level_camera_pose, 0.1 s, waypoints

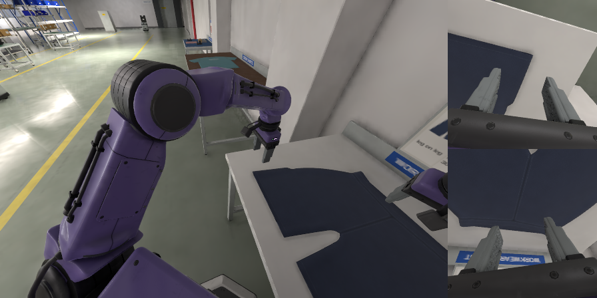R 445 344 162, 27 94 21, -62 0 79, 62. L 144 405 411, 0 100 0, -31 0 95, 62. Base. Head 26 43. Camera 557, 0 68 73, 100 0 0
R611586291527594521438500579062 L536601353500600500469500595062 B500500500 E500500

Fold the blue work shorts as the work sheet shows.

L536601353500600501468500595062 B500500453 E499500
